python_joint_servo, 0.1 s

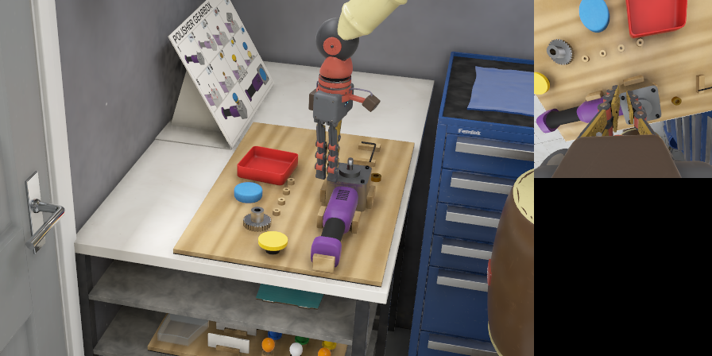R joints 7 9 33 98 0 40 9, 543 -59 96, -1 0 -100, -27 -96 0, 14. Torso joints 258. Base. Camera 385 1549 943, 15 -87 -48, -98 -19 2
arm.servo_j([0.116, 0.164, 0.574, 1.712, 0.001, 0.694, 0.156])
arm.gripper.move(0.014)
torso.move(0.258)
base.move(0.000, 0.000, 0.000)

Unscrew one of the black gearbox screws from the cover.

arm.servo_j([0.120, 0.160, 0.577, 1.716, -0.003, 0.688, 0.657])
